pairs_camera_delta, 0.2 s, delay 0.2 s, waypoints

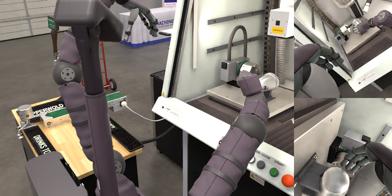R 522 -62 1343, 80 5 60, -56 -31 77, 81, tips 15 -5 140, 21 90 141, 4 91 141, -12 91 136, -28 92 121. L -24 -242 1108, 6 91 41, -83 27 -49, 114, tips 15 24 137, 21 -109 141, 4 -109 140, -13 -110 136, -28 -111 118. Camera 820, -6 -91 -41

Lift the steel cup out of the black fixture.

R: position x=+18 y=+0 z=+14 rotation rx=+0.2 ry=+0.0 rz=-0.2 grip=-15 thumb thumb_x=+0 thumb_y=+7 thumb_z=+0 index index_x=+0 index_y=-8 index_z=+0 middle middle_x=+0 middle_y=-8 middle_z=+0 ring ring_x=+0 ring_y=-8 ring_z=+0 little little_x=+0 little_y=-9 little_z=+0 | L: position x=+0 y=+0 z=+0
